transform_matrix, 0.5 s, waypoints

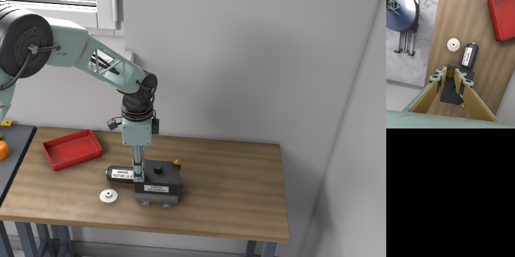R 775 -422 127, 0 0 -100, 100 8 0, 26. Camera -290 -601 1237, 76 1 -65, 6 -100 5
matrix: -0.085 0.996 -0.001 0.775 0.996 0.085 0.004 -0.422 0.004 0.000 -1.000 0.127; gripper: 0.026

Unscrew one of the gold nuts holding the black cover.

matrix: -0.703 0.711 -0.002 0.775 0.711 0.703 0.003 -0.422 0.004 0.001 -1.000 0.127; gripper: 0.036
